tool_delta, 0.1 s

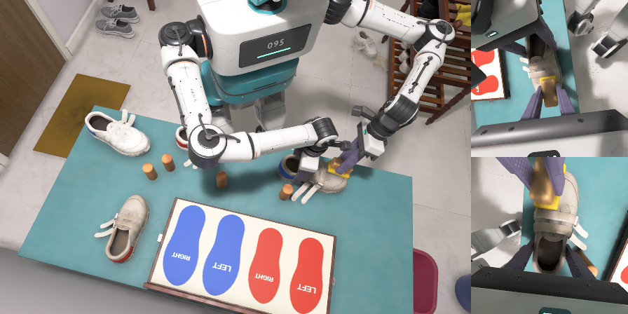R 242 923 373, -2 100 1, -22 1 -97, 76. L 368 881 370, -32 92 -23, 22 31 92, 33. Base. Camera 961, 3 91 41, 100 -3 0

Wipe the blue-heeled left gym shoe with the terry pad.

R508499500499502501491 L458505504500504500467 B500500500
